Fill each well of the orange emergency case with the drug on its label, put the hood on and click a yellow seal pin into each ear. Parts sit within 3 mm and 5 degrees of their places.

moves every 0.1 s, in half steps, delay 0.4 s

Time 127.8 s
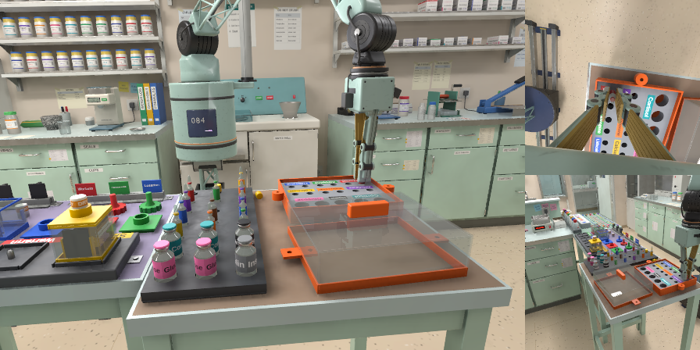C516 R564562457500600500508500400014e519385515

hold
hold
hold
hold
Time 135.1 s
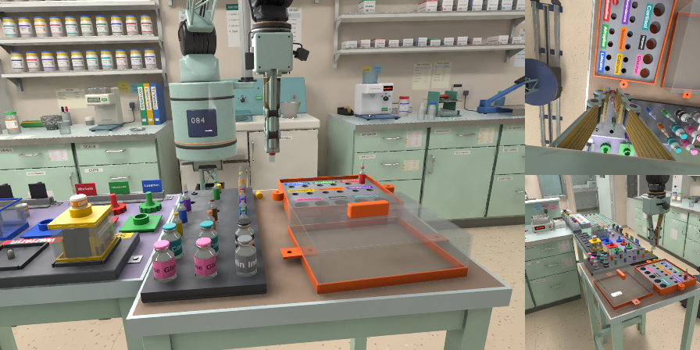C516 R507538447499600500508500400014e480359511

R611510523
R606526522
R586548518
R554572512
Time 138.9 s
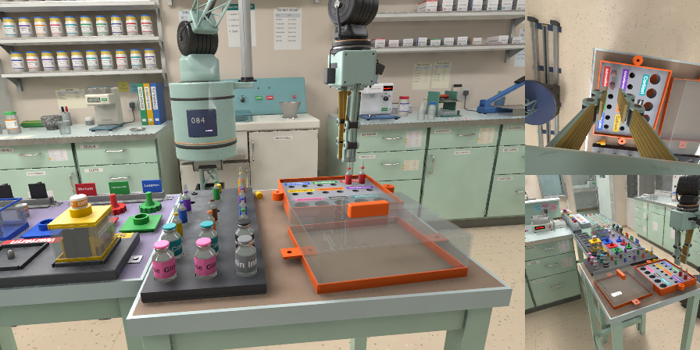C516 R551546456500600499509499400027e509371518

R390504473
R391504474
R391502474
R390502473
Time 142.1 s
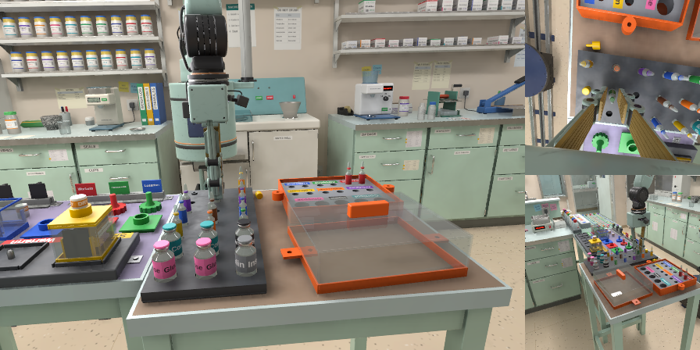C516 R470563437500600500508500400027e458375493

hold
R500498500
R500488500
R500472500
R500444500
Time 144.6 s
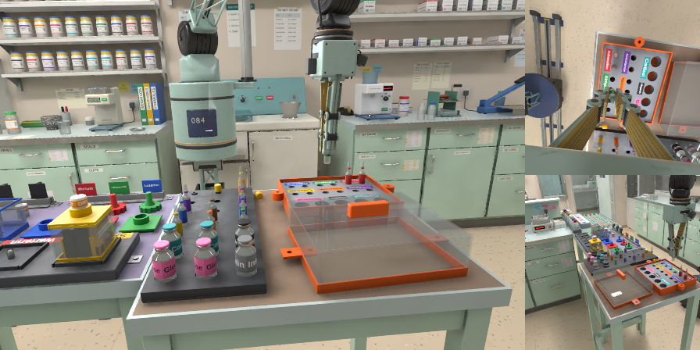C516 R542543455498600500508500400014e502366517

hold
hold
hold
R500502500
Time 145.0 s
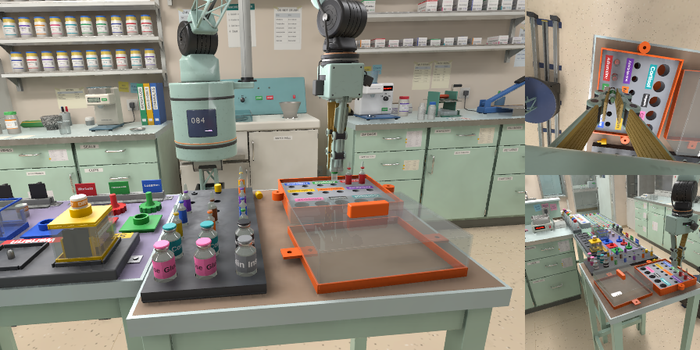C516 R545554456499600500508500400014e507374514

hold
R498502501
R498502501
hold
hold
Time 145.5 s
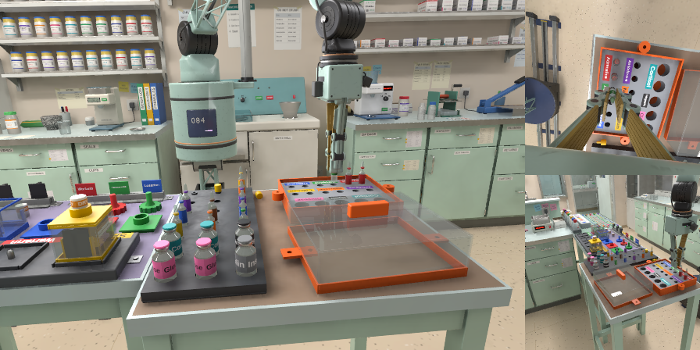C516 R545555456500600500508500400014e507375514

hold
R500506500
R502516499
R502526499
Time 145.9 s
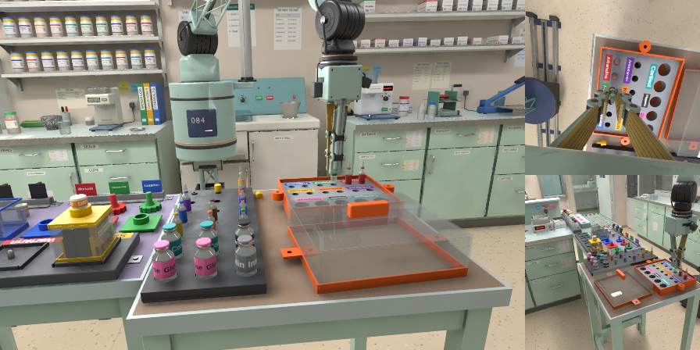C516 R545555456500600500508500400014e507375514

R500530500
R500526500
R500520500
R500512500
hold
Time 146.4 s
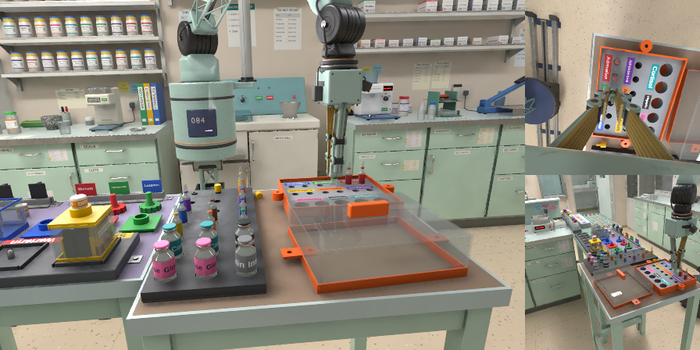C516 R545558456499600500508500400014e508377512

hold
R500500500500500500512
hold
hold
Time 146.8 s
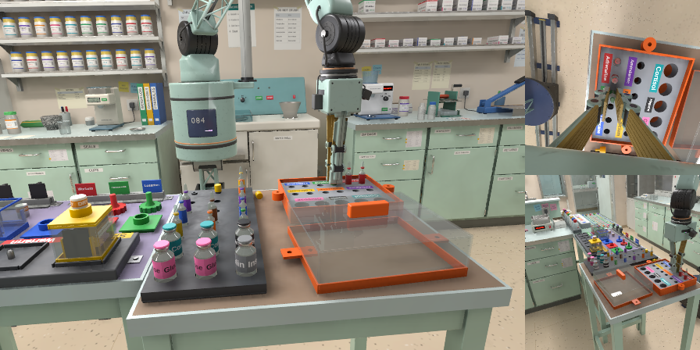C516 R545562456500600500508500400014e509380511

hold
hold
hold
R500498500
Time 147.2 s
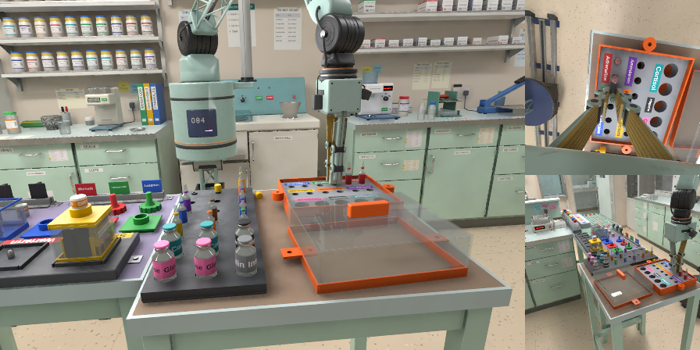C516 R545562456500600500508500400025e508380511

R500488500
R500474500
R500450500
R497430497
R489424485
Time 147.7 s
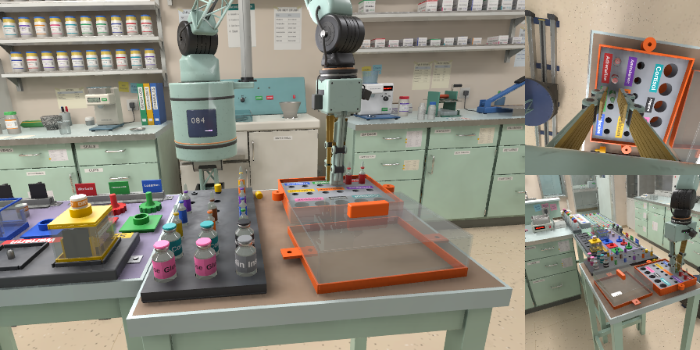C516 R545562456500600500508500400027e508379511

R474438471
R455464445
R438484426
R429498416
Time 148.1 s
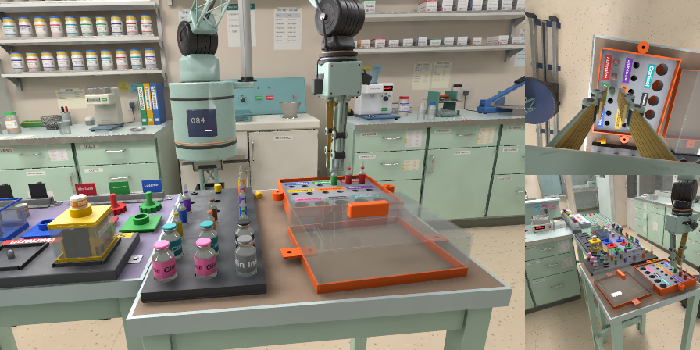C516 R545551455500600499509499400027e506373514

R428504414
R427504417
R428504414
R427504417
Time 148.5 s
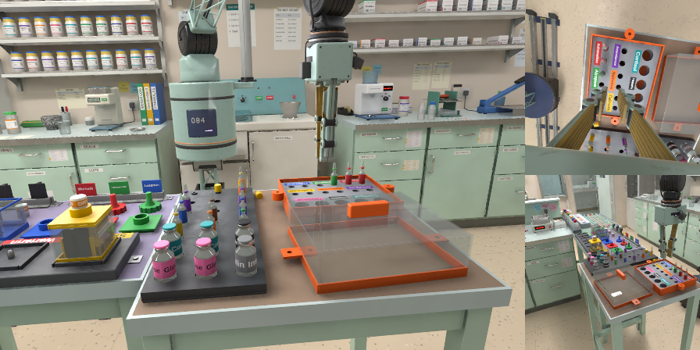C516 R535544443500600500509500400027e498369512

R429504416
R429504416
R429504416
R429504416
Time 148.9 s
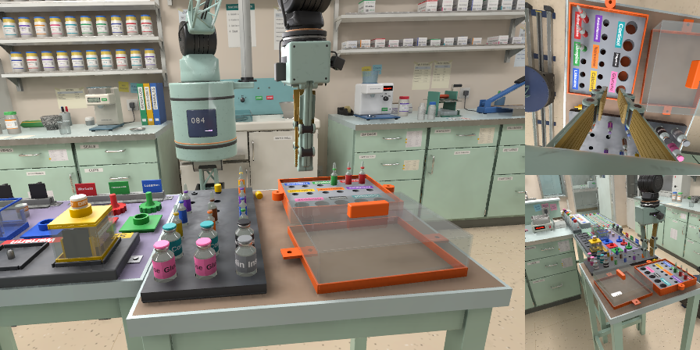C516 R520544426500600501509501400027e487375503

R429504418
R433504423
R442504431
R459502450
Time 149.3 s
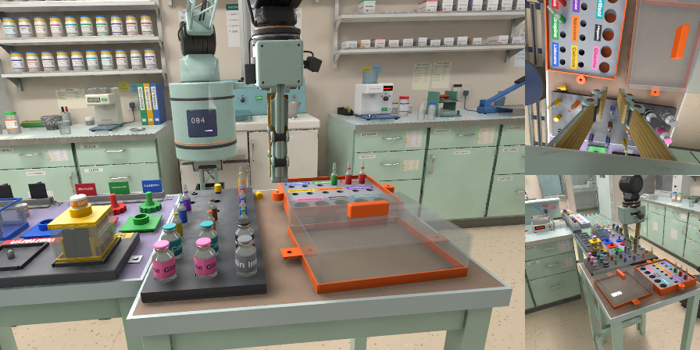C516 R503545407500600501509501400027e475384492

R473502469
R489500487
hold
hold
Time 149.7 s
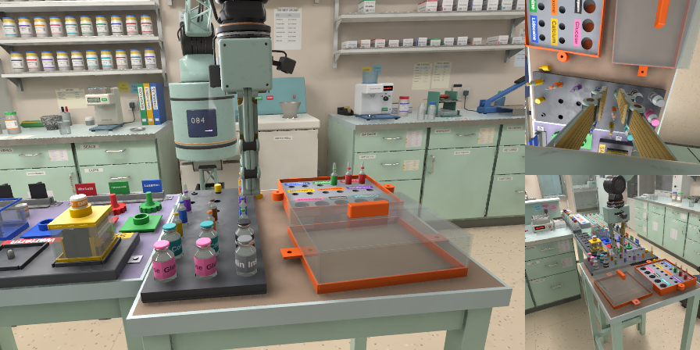C516 R491546393500600501508501400027e467393486

hold
hold
hold
hold
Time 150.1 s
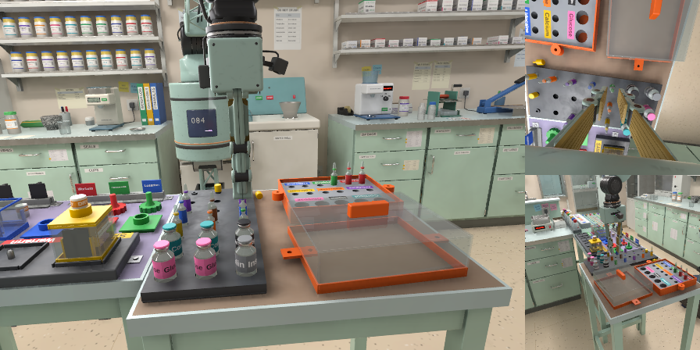C516 R489546392500600500508500400027e466393485

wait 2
R500508500
R500520500
R500540500
R498552501
R498560501
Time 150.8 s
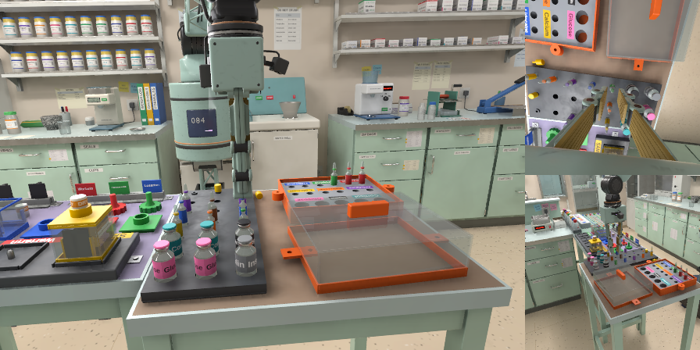C516 R489546392500600500508500400027e466393485

R500558500
R500546500
R500528500
R500512500
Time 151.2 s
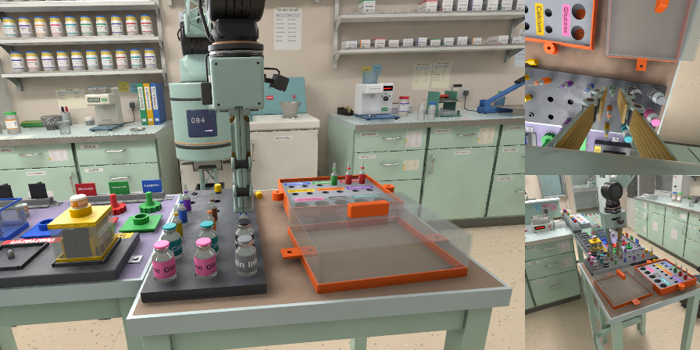C516 R489554392500600500508500400027e466397484

hold
hold
R500498500500500500484
hold
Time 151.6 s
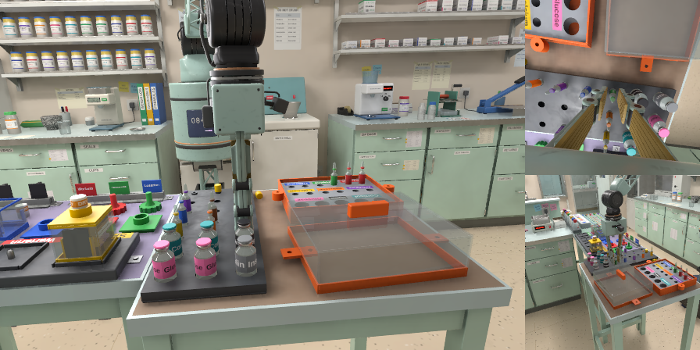C516 R489562392500600500508500400027e467404481

hold
hold
hold
hold
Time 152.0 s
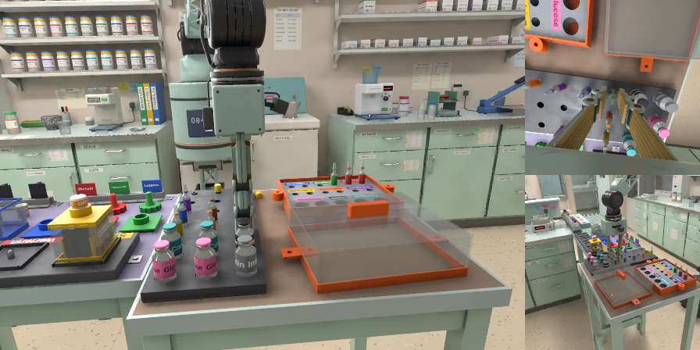C516 R489563392500600500508500400026e467404481

R500498500
R500488500
R500472500
R503444503
R508424510
R520418529
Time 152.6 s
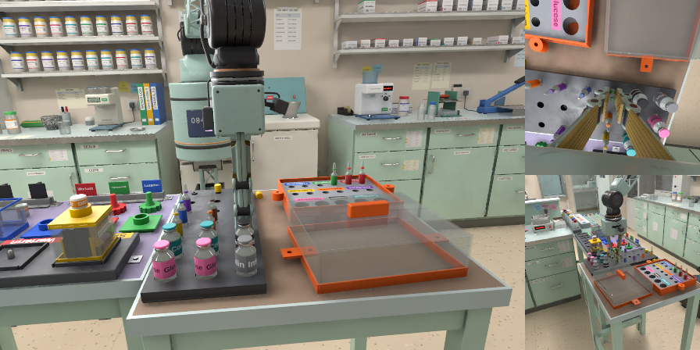C516 R489562392500600500508500400014e467404481

R535430550
R553460571
R561484585
R568500592
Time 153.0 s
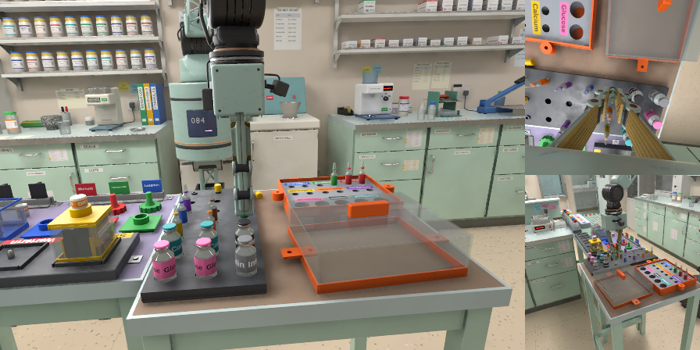C516 R490553393500600499508499400014e467396484

R568502594
R568500594
R568502594
R566500592
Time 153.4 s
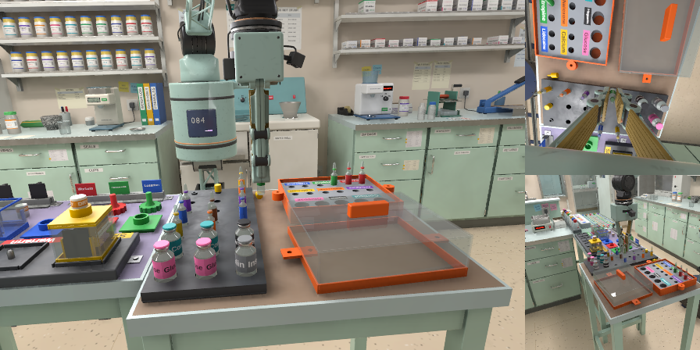C516 R499543405500600498508498400014e473382493

R566500594
R568500594
R566500592
R560504581
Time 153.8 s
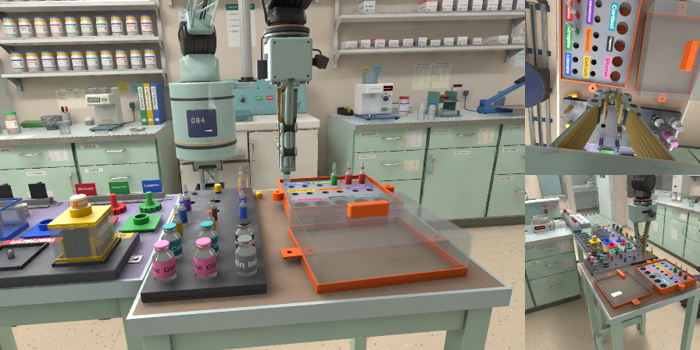C516 R514543424499600498508498400014e483374502

R552510569
R537534549
R523558531
R510560511
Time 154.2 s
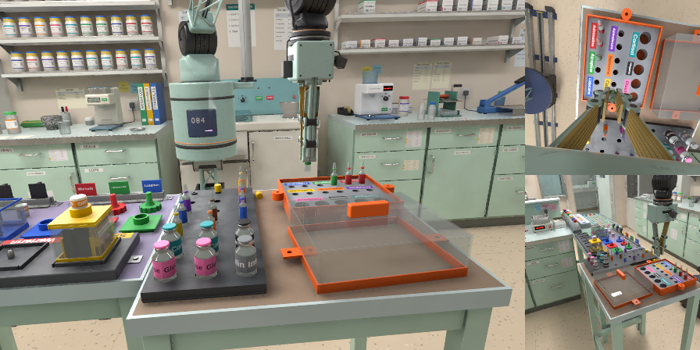C516 R529543446499600498508499400014e495366513

R503540503
R498518501
hold
hold
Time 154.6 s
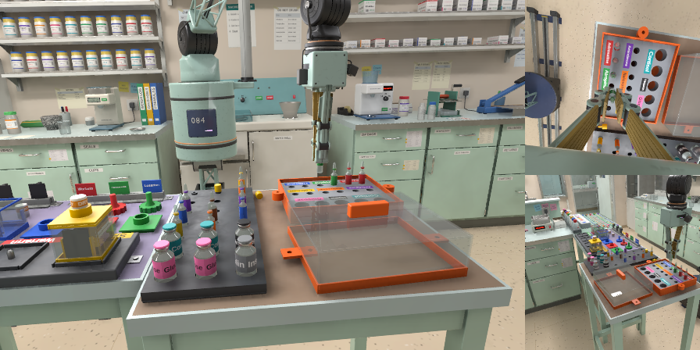C516 R536549454499600500509500400014e501369514

hold
R500508500
R500516500
R502526499
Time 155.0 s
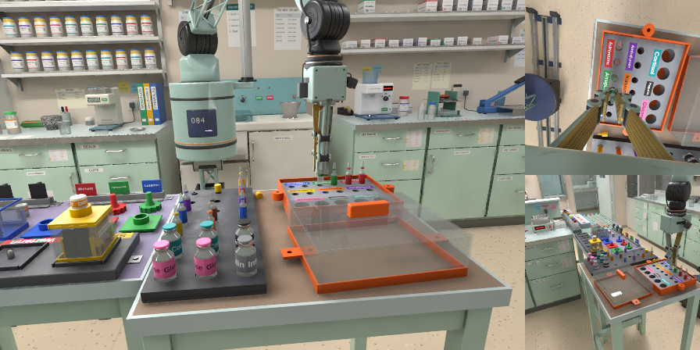C516 R536555455500600500509500400014e502373512

R500530500
R500528500
R500522500
R500510500
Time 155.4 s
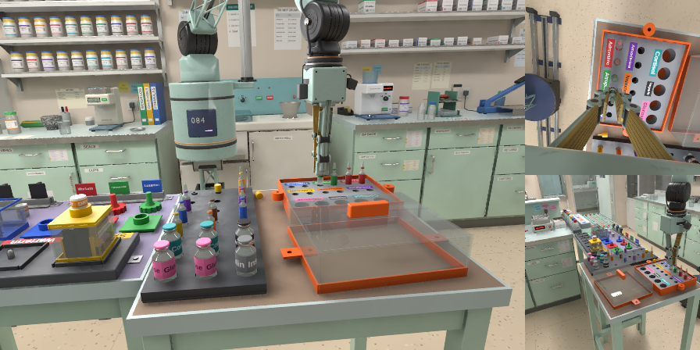C516 R536556455500600500508500400014e502374511

hold
R500502500
hold
R500502500500500500512
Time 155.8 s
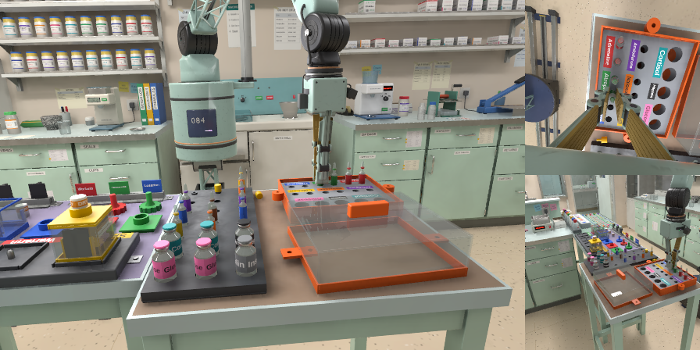C516 R536562455499600500508500400014e503378509

hold
hold
hold
R500498500
R500486500
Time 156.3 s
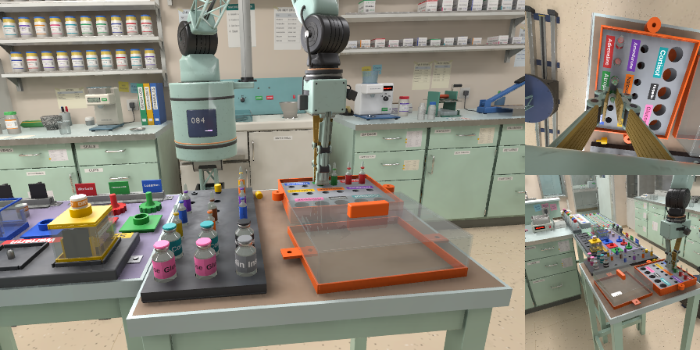C516 R536562455500600500508500400014e503378509

R500470500
R500442500
R497424497
R484424482
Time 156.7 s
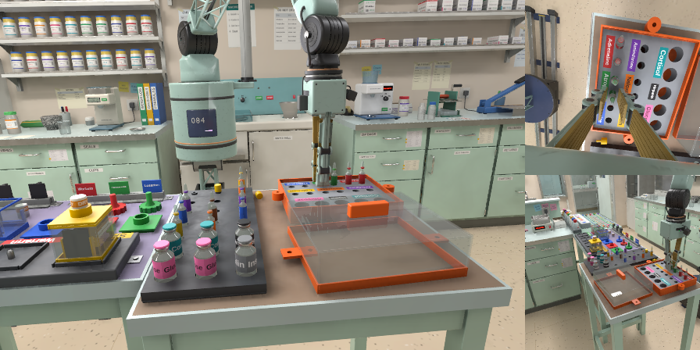C516 R536562455500600500508500400027e503378509

R465440465
R441468441
R425488425
R418502415
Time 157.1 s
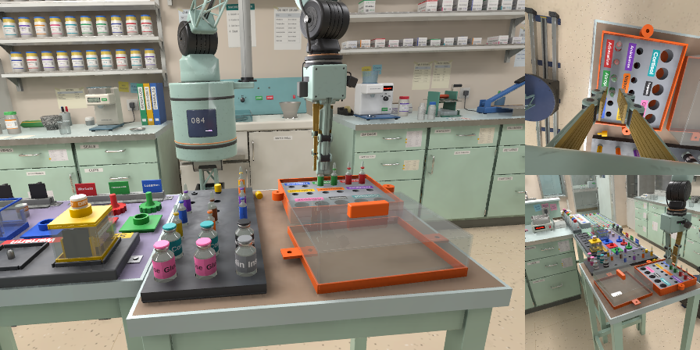C516 R536552455500600499508499400027e501371513

R418506415
R418504417
R417506418
R418506415
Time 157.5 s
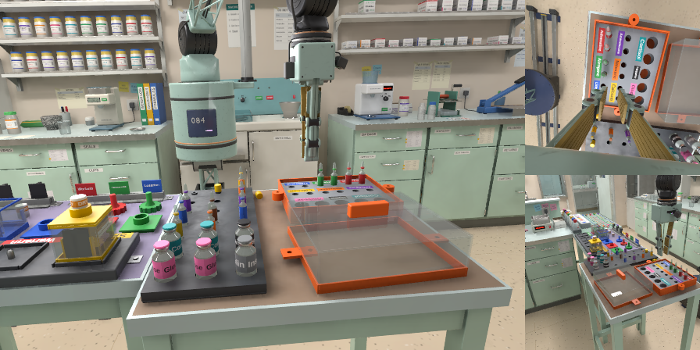C516 R523544442500600500509500400027e488369508

R418502417
R424504422
R431506430
R450502449
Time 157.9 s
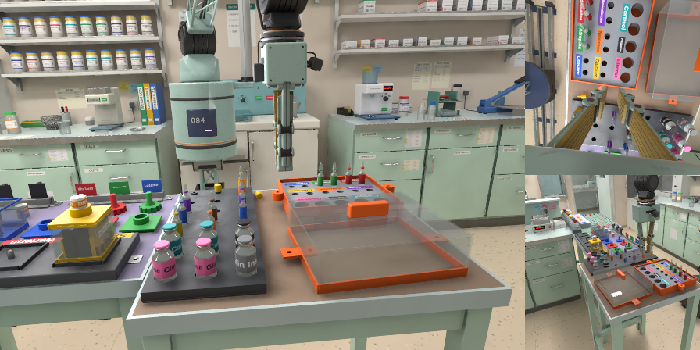C516 R508545427500600501509501400027e479373501

R469502468
R487500485
R496500495
R500500500
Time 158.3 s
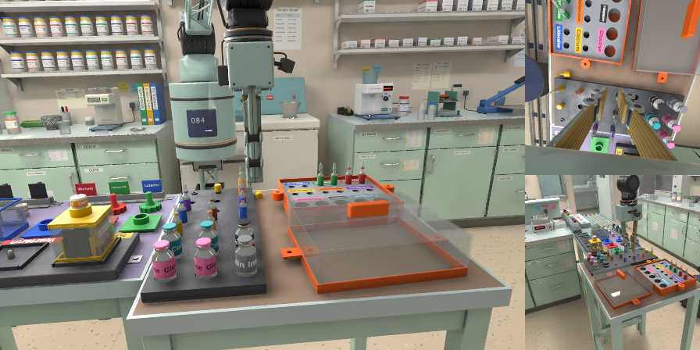C516 R492545412500600501509501400027e469380493

hold
hold
R500508500
R500520500
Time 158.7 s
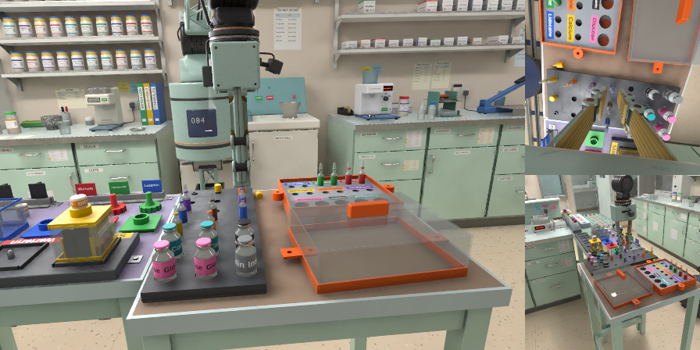C516 R488546407500600500509500400027e466381491

R500540500
R500554500
R498562501
R499558498
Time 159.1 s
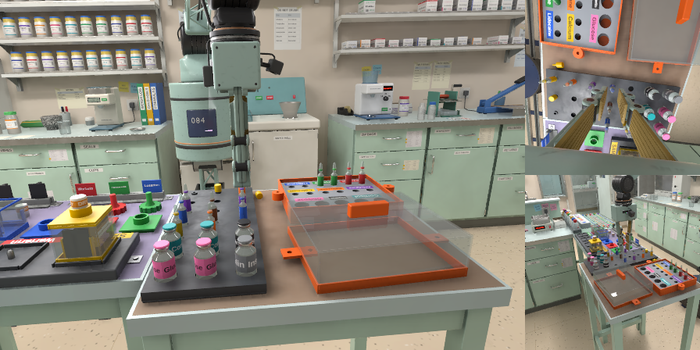C516 R488546407500600500509500400027e466381491

R500544500
R500530500
R499514503
hold
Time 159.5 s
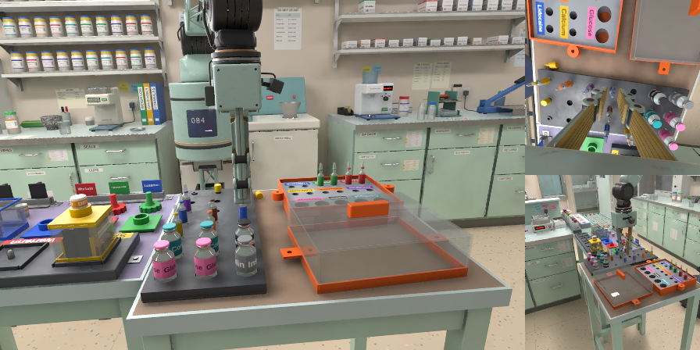C516 R488556407500600500508501400027e467388488

R500500500
R500498500500500500484
hold
hold
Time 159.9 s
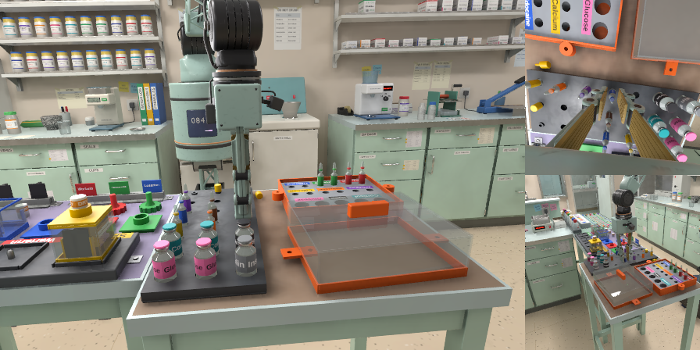C516 R488563407500600500508500400027e467393486

hold
hold
hold
hold
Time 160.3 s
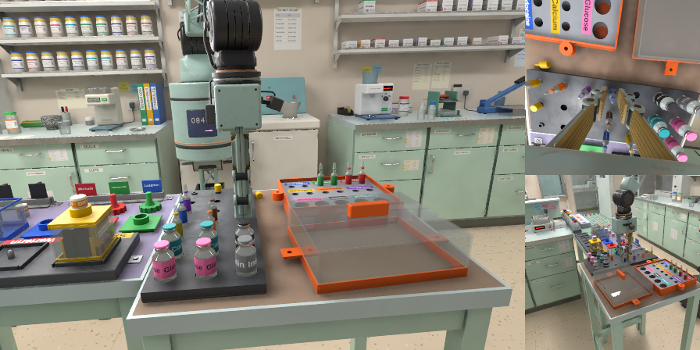C516 R488563407500600500508500400027e467392486

R502488499
R502474499
R503446501
R504428505
R512424517
